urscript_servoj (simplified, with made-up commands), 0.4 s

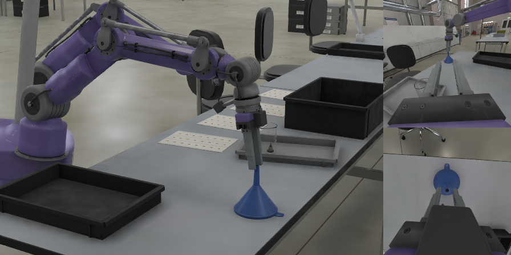R joints 49 47 89 7 75 -2, 441 -710 133, 12 -13 -99, -73 -68 0, 29. L joints -11 41 115 89 87 82, 521 -180 231, -14 -99 0, -99 14 0, 29. Torso joints 274. Camera -121 -2162 692, 25 92 -29, 97 -26 0
right: servoj([0.8534, 0.8240, 1.5518, 0.1180, 1.3017, -0.0411])
right: rq_move(164)
left: servoj([-0.1989, 0.7118, 2.0071, 1.5462, 1.5117, 1.4274])
left: rq_move(162)
set_torso([0.274])

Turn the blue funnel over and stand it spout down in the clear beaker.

right: servoj([0.8479, 0.8655, 1.6173, 0.1165, 1.3009, -0.0354])
right: rq_move(180)
